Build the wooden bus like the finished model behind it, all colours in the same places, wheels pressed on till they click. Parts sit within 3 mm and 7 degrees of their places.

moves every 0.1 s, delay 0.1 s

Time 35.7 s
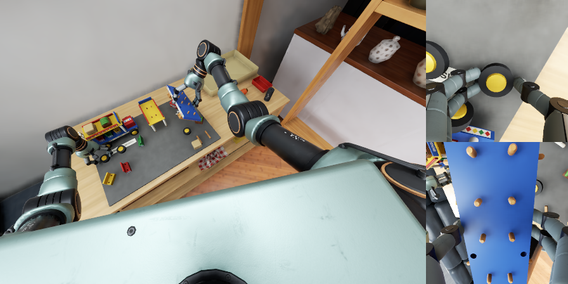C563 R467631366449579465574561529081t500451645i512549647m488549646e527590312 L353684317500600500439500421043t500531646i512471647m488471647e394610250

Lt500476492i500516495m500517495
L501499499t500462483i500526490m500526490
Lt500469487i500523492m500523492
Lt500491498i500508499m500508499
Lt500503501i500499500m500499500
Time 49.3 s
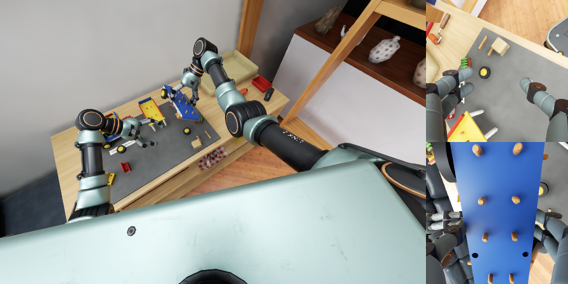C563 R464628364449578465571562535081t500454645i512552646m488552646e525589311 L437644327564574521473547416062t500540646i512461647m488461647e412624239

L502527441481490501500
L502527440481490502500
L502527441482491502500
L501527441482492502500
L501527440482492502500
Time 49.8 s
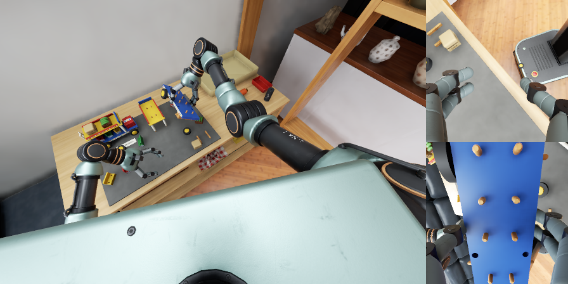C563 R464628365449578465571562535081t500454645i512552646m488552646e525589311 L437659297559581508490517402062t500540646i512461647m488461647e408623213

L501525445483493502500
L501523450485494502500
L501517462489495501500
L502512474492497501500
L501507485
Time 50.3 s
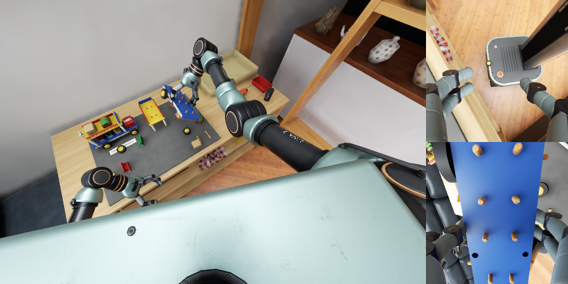C563 R464628365449578465571562535081t500454645i512552646m488552646e525589312 L437671270556582492502489401062t500540646i512461647m488461647e405617195

L501502494498500500500
hold
hold
hold
hold
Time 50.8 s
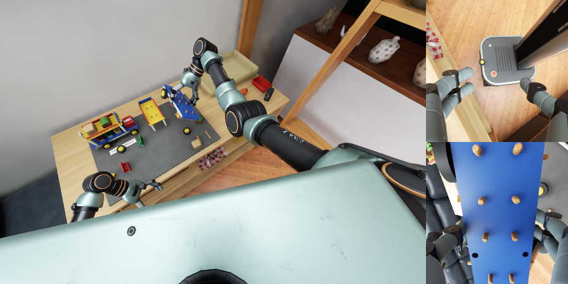C563 R464628365449578465571562535081t500454645i512552646m488552646e525589312 L437673267556582489503485401062t500540646i512461647m488461647e406616194

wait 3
R501493500501500500500 L504504500501498500500t500503500i500497500m500497500
R501486501502500500500 L508511500501496501500
R500473503504500501500 L515521500502494501500
R500463505505500502500 L522531501503491501500
R499452508507500502500 L529541502504489501500
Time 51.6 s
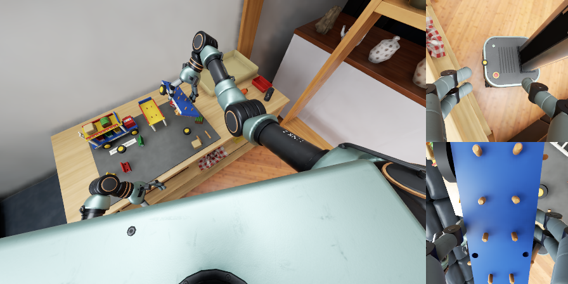C563 R463621366448579468570561537081t500454645i512552646m488552646e525588312 L442680267557582495510487401067t500543646i512458647m488458647e411618192

R500446510507500502500 L533548503504489502500
R499441511508500502500 L536552504503490503500
R499442511508500502500 L537553504502492503500
R499448509507499501500 L538554505501495503500
R499456507506500501500 L537555505
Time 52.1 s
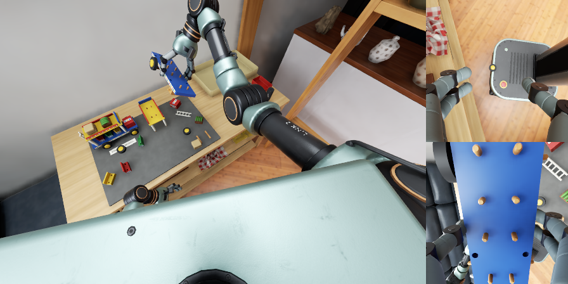C563 R462595372446581479569558545081t500454645i512552646m488552646e523578316 L458706270554584508526492404067t500543646i512458647m488458647e439625192

R500469505504500501500 L536553506500500502500
R500480503503500501500 L535552505500502502500
R501490501 L531545504500504501500
L525536503500504501500
L516524501500503501500
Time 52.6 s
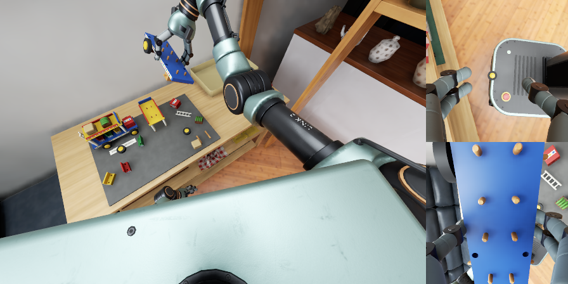C563 R461583374445582483568556548081t500454645i512552646m488552646e522570318 L476732273552585506523493403067t500543646i512458647m488458647e453629208

L510513500501502500500
L504506499
L501501499500501500500
L500499499
R500499498
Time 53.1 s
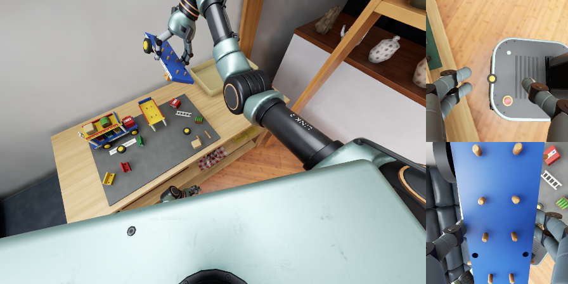C563 R462583374445582483568556548081t500454645i512552646m488552646e522570318 L479737273552585505520493402067t500543646i512458647m488458647e455630215

hold
R501501498 L500502499
R501504499e501505501 L500506499e500506500
R501510499e501510501 L500511499e500512499
R501514499e501515501 L500514500e500517499
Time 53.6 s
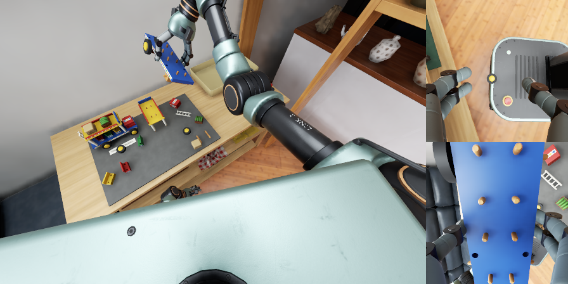C563 R461584374445582483568556548081t500454645i512552646m488552646e522570318 L479737273552585505520493402067t500543646i512458647m488458647e454629216

R501518498e500519500 L500519500e500520500
R501521498e500522500 L500522500e499522501
R500526498e500525500 L500527499e498524504
R500525499e500524500 L500526499e498523505
R501523499e501522500 L500524499e499522503
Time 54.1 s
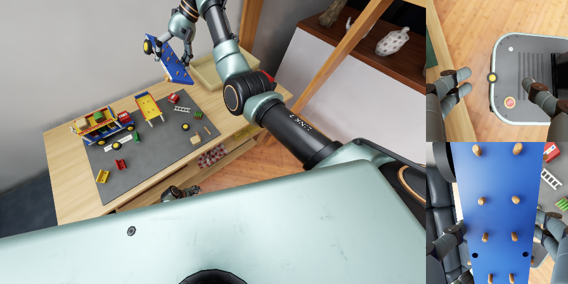C563 R461585374445582483568556548081t500454645i512552646m488552646e522570318 L479738273552585505520493402067t500543646i512458647m488458647e454629216

R501520499e501521501 L500522500e500522501
R501521498e501522500 L500523500e500523501
R501522498e500523500 L500523500e500524501
R501522499e500522500 L500523499e500523501
R501521499e501521501 L500521499e500522500
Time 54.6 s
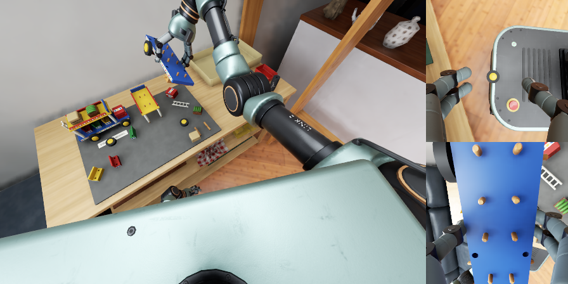C563 R461585374445582483568556548081t500454645i512552646m488552646e522570318 L479739273552585505521493402067t500543646i512458647m488458647e454629217

R501519499e500519501 L501519499e501521499
R501519498e500520501 L501520499e500521500
R501519499e500520501 L501521500e500522501
R500521499e500521501 L500522500e499523501
R500522499e500522501 L500522500e500523501
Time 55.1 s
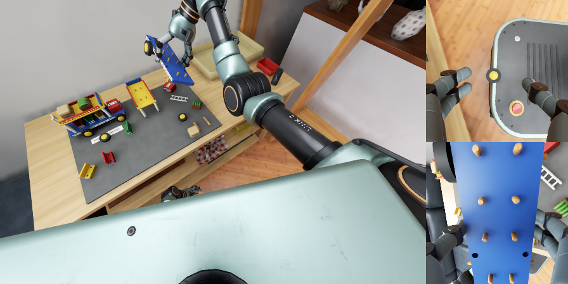C563 R461585374445582483568556548081t500454645i512552646m488552646e522570318 L479739273552585505520493402067t500543646i512458647m488458647e454629217

R500521498e500522500 L500522500e499522501
R501519498e500521501 L500521499e500522500
R501519499e501520501 L500520499e500522499
R501521499e501521501 L500522499e500522500
R501521499e501522501 L500522500e500523501
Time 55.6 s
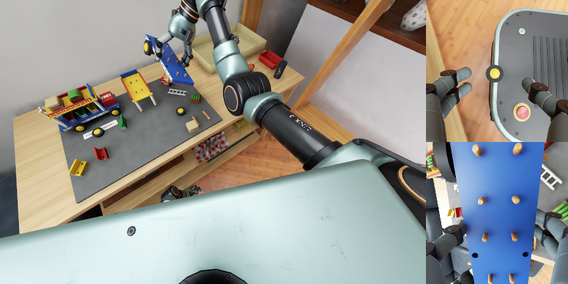C563 R461585374445582483568556548081t500454645i512552646m488552646e522570318 L479739273552585505520493402067t500543646i512458647m488458647e454629216

R501522499e500522500 L500523500e499523501
R501521499e500522500 L500522500e500523500
R501521499e500522500 L500522500e500523501
R500520499e500521501 L500521500e500522500
R500520498e500521501 L501521499e500522499
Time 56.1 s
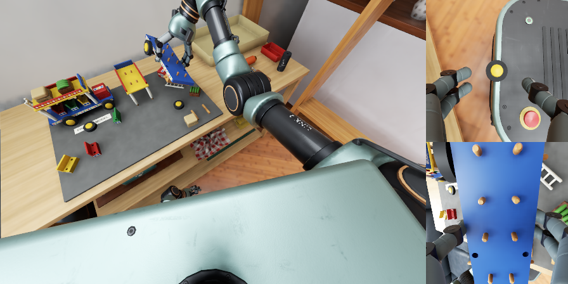C563 R461585374445582483568556548081t500454645i512552646m488552646e522570318 L479739273552585505520493402067t500543646i512458647m488458647e454629217

R500516498e500519501 L500517499e502521496
R501512499e500515501 L500513499e502518495
R501506499e501509501 L500508500e501511498
hold
hold
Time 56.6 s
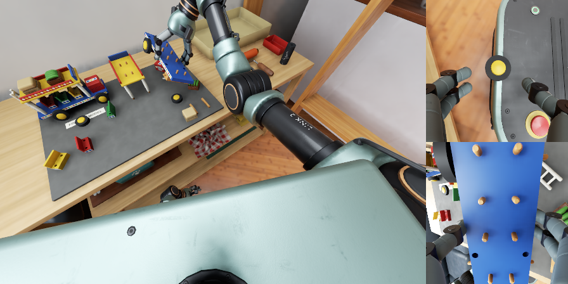C563 R461583374445582483568556548081t500454645i512552646m488552646e522570318 L479737273552585505521493402067t500543646i512458647m488458647e455630215

hold
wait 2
Lt500504500i500497500m500497500
L501501499t500512500i500488500m500488500
L502502499t500520500i500480500m500480500
R501499499 L502502500t500524500i500475500m500475500
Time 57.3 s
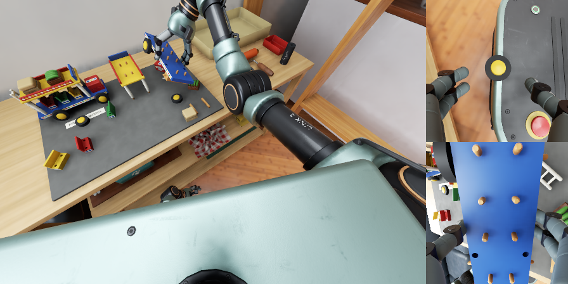C563 R461583374445582483568556548081t500454645i512552646m488552646e522570318 L479737273552585505520493402081t500550646i512452647m488451647e454630215

L502502500t500521500i500479500m500479500
L503503500499500500500i500487499m500487499
L504504499t500506499
L503505500
L503505499
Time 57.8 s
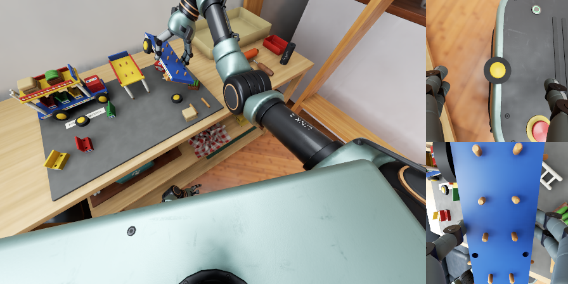C563 R461583374445582483568556548081t500454645i512552646m488552646e522570318 L481739273552585504520492402126t500574646i512427647m488427647e455630217

L504505499499500499500
L504505499
L503505500
L503505499499500500500
L504504500
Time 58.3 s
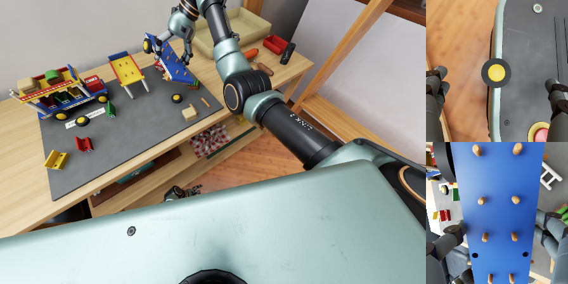C563 R461583374445582483568556548081t500454645i512552646m488552646e522570318 L482742273553585503520490403126t500575645i512427647m488426646e454631221

L503504500
L503504499
L503503499
L503502500499500500500
hold
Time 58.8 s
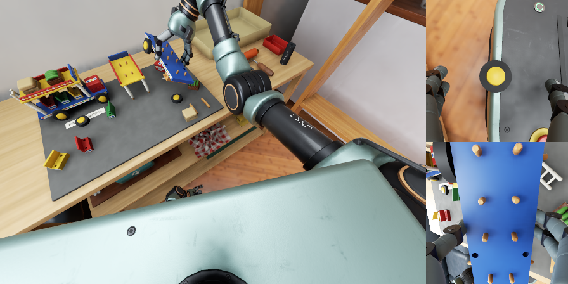C563 R461583374445582483568556548081t500454645i512552646m488552646e522570318 L484745272553585502520490403126t500575645i512427647m488426646e454631224

L501500500
hold
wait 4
L499500500
hold
hold
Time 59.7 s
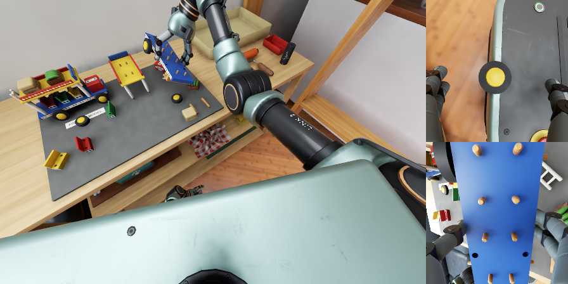C563 R461583374445582483568556548081t500454645i512552646m488552646e522570318 L484745273553585501520489403126t500575645i512427647m488426646e454631225

hold
L501501500
L503503500
Rt500541490i500463495m500462495 L504504500501500500500
L504503499
L504503499
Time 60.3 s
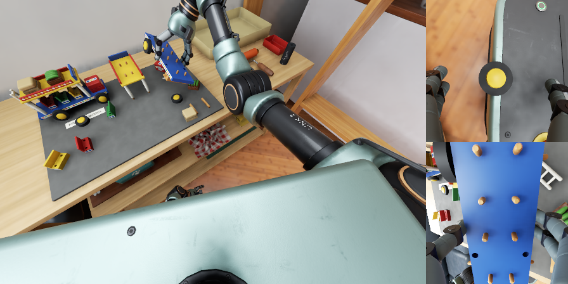C563 R461583374445582483568556548081t500454645i512552646m488552646e522570318 L485746273553585502520489403126t500575645i512427647m488426646e454631227

L503502500
L502501500
hold
hold
Lt500495500i500504500m500505500
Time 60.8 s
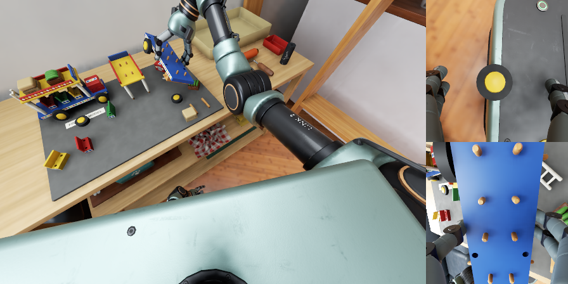C563 R461583374445582483568556548081t500454645i512552646m488552646e522570318 L486748273553585502520489403126t500575645i512427647m488426646e454631229

Lt500487500i500512500m500512500
Lt500487500i500512500m500512500
Lt500490500i500511500m500511500
Lt500493500i500504500m500504500
Li500504500m500504500
Lt500502501i500503500m500504500
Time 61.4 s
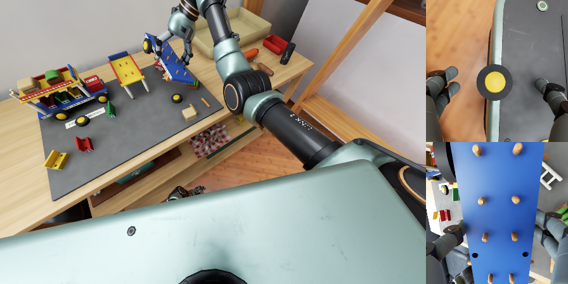C563 R461583374445582483568556548081t500454645i512552646m488552646e522570318 L486748273553585502520489403101t500559646i512441647m488441647e454631229

Lt500488502i500515501m500516501
Lt500499500i500501500m500501500
Lt500487500i500510500m500509500
Lt500503498i500501499m500502499
Lt500494498i500510499m500510499
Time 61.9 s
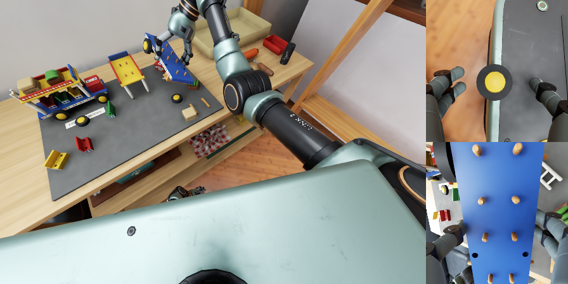C563 R461583374445582483568556548081t500454645i512552646m488552646e522570318 L486748272553585502520489403082t500550647i512451647m488451647e454631229

Lt500493499i500510500m500510500
Lt500490500i500505500m500505500
Lt500491500i500505500m500504500
Lt500499500i500504500m500504500
Lt500486498i500516498m500516498
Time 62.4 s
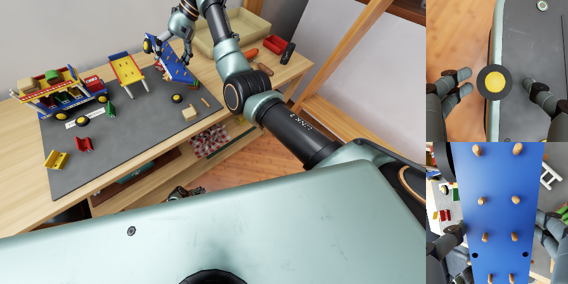C563 R461583374445582483568556548081t500454645i512552646m488552646e522570318 L486748272553585502520489403065t500542646i512459647m488460647e454631229

Lt500495500i500503500m500503500
Lt500499500i500498500m500497500
Lt500505501
Li500496500
hold
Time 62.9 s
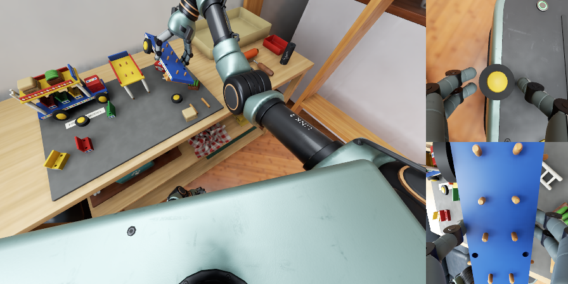C563 R461583374445582483568556548081t500454645i512552646m488552646e522570318 L486748272553585502520489403056t500537645i512464647m488464646e454631229

hold
Lt500496500i500504500m500504500
Lt500495500i500505500m500505500
Lt500495500i500505500
Lt500495500i500505500m500505500
Lt500495500i500505500m500505500
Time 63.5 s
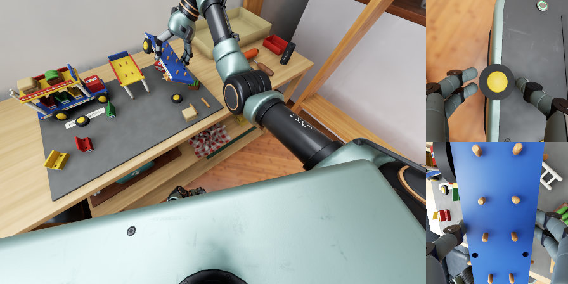C563 R461583374445582483568556548081t500454645i512552646m488552646e522570318 L486748272553585502520489403050t500534646i512467647m488466646e454631229

Lt500494500i500505500m500505500
Lt500494500i500505500m500505500
Lt500498499i500501500m500501500
Lt500493498i500505499m500505499
Lt500486496i500509498m500510498
Lt500482495i500513497m500513497
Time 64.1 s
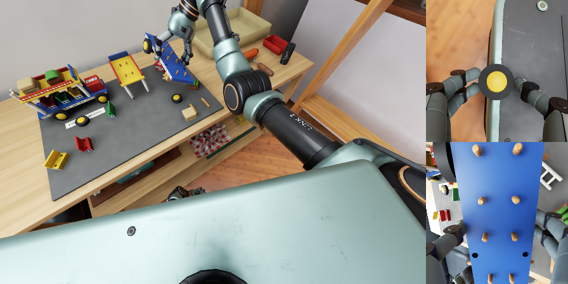C563 R461583374445582483568556548081t500454645i512552646m488552646e522570318 L486748272553585502520489403043t500530646i512471647m488470647e454631229

Lm500513497
Li500514496m500514496
hold
Lm500514497
hold
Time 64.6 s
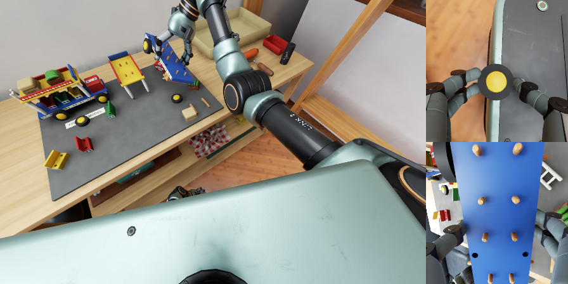C563 R461583374445582483568556548081t500454645i512552646m488552646e522570318 L486748272553585502520489403041t500529645i512471646m488470646e454631229

hold
R500497499 L500498500
R500494499e500495500 L500495500e500496500
R500490499e500491500 L500491499e500491501
R501485498e500486500 L500486499e499486502
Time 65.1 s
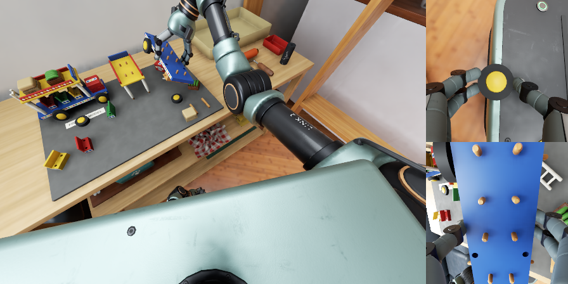C563 R461583374445582483568556548081t500454645i512552646m488552646e522570318 L486747273553585502520489403041t500529645i512471646m488470646e454631229

R501481498e500481500 L500481500e499481502
R501476499e500477501 L500477500e500479500
R500472499e500474501 L500473500e502478495
R501472499e500474501 L500473499e502479493
R501475498e500477501 L501476499e501479497
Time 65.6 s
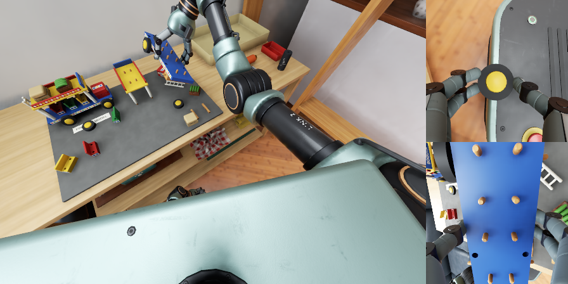C563 R461582374445582483568556548081t500454645i512552646m488552646e522569318 L486747273553585502520489403041t500529645i512471646m488470646e454631228

R501477499e501477501 L501478499e500478500
R500478499e500478500 L500479500e499479501
R500478499e500478500 L499479500e499479501
R501477499e500478500 L500478499e499479500
R501477499e501478500 L500478499e499478501
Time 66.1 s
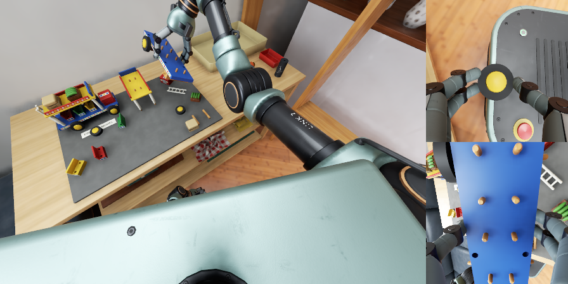C563 R461581374445582483568556548081t500454645i512552646m488552646e522569319 L486746273553585502520489403041t500529645i512471646m488470646e454631226

R501477499e501478501 L500477500e500479500
R501477498e500478500 L500478500e500479501
R501477498e500478500 L500478499e500478501
R500479498e500479500 L501480500e499479503
R500478499e500478500 L500479500e499479502
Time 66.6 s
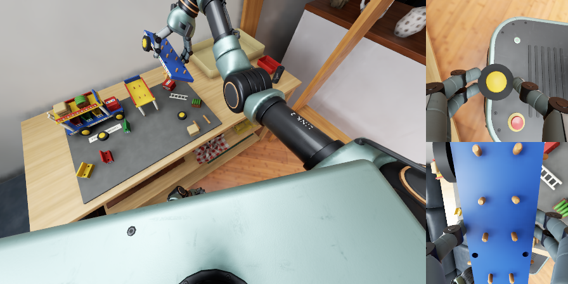C563 R462581374445582483568556548081t500454645i512552646m488552646e522569319 L486746272553585502520489403041t500529645i512471646m488470646e455631226

R501478499e501478500 L500479500e499479502
R501476499e501477501 L500477499e500478500
R501477499e501477500 L500478499e499478502
R500477498e500478500 L500478499e499478502
R500477498e500477500 L500478500e499478502
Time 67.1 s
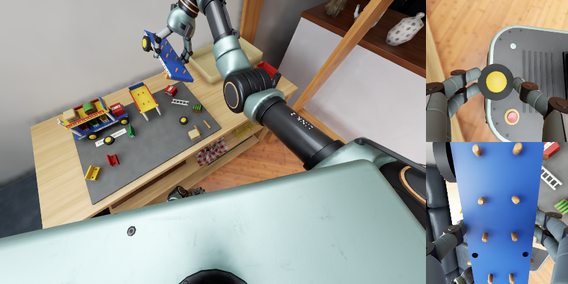C563 R461581374445582483568556548081t500454645i512552646m488552646e522569319 L486746272553585502520489403041t500529645i512471646m488470646e454631226

R501477499e500477501 L500478500e500479501
R501478499e501478501 L500478500e500479501
R501477499e501478501 L501478499e500479500
R501478498e500478500 L501479499e499479502
R501478498e500478500 L500479499e499479502
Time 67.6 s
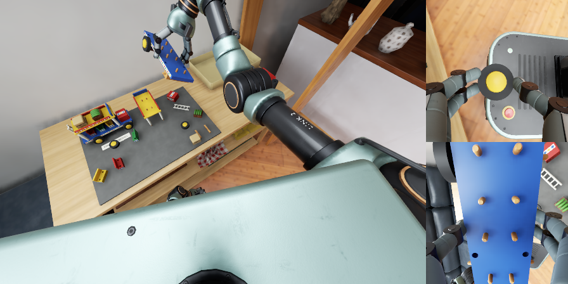C563 R461581374445582483568556548081t500454645i512552646m488552646e522569318 L486746272553585502520489403041t500529645i512471646m488470646e455631226

R501477498e500477500 L500478500e499478502
R500477499e500477500 L500478499e499478502
R500480499e500479500 L500480500e498478506
R501484498e500482499 L500484500e496479511
R501489498e500488499 L500490500e497485509
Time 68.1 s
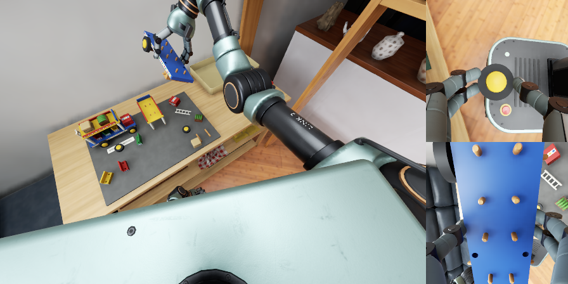C563 R461582374445582483568556548081t500454645i512552646m488552646e522569318 L486746272553585502520489403041t500529645i512471646m488470646e454631227

R501493499 L500494499e499493504
hold
hold
hold
R501503497 L500495499501500499500
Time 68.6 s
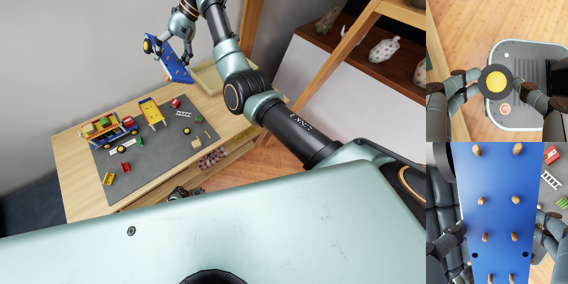C563 R461583374445582483568556548081t500454645i512552646m488552646e522570318 L486748272553585502520489403041t500529645i512471646m488470646e454631229

R502511496498501500500 L498490498
R503525493496501499500 L494481496502501498500
R505535492494501499500 L491471494502503496500
R505545490493501499500 L486461493503504496500
R506549489492502499500 L481453493503505497500
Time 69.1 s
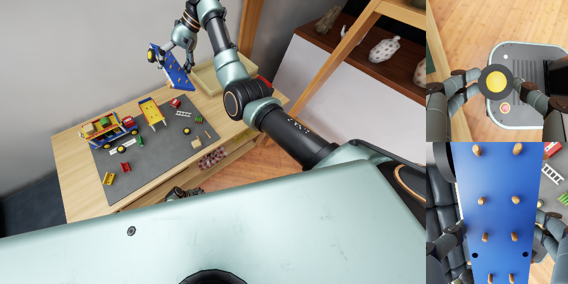C563 R462593372446581479569557544081t500454645i512552646m488552646e523576316 L484741271556583503518491402041t500529645i512471646m488470646e454630219

R506553488492502498500 L476447493504506498500
R507556488491502497500 L472441495505508499500
R506553489492501498500 L470439498507510501500
R506545491493501498500 L470440502507511502500
R505532493496501499500 L470441504508512503500
